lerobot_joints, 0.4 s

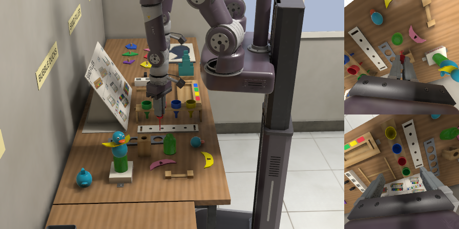R joints -14 15 34 119 0 12 14, 327 -123 252, 0 0 -100, 0 100 0, 94. L joints -14 29 35 122 4 -7 -16, 294 134 185, 0 1 -100, 43 90 1, 12. Torso joints 861. Base. Camera 2 1541 963, 15 -86 -48, -99 -16 -1
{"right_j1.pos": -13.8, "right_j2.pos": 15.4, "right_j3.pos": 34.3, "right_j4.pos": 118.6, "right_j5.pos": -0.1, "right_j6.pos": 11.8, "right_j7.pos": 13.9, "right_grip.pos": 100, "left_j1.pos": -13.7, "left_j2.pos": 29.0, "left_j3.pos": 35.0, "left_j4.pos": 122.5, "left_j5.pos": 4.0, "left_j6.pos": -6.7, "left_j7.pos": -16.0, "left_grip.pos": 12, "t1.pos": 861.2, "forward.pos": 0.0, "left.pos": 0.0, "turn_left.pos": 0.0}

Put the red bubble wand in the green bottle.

{"right_j1.pos": -13.8, "right_j2.pos": 15.4, "right_j3.pos": 34.3, "right_j4.pos": 118.6, "right_j5.pos": -0.1, "right_j6.pos": 11.7, "right_j7.pos": 13.8, "right_grip.pos": 100, "left_j1.pos": -18.1, "left_j2.pos": 28.5, "left_j3.pos": 39.6, "left_j4.pos": 125.0, "left_j5.pos": 1.5, "left_j6.pos": -12.8, "left_j7.pos": -13.3, "left_grip.pos": 0, "t1.pos": 861.3, "forward.pos": 0.0, "left.pos": 0.0, "turn_left.pos": 0.0}
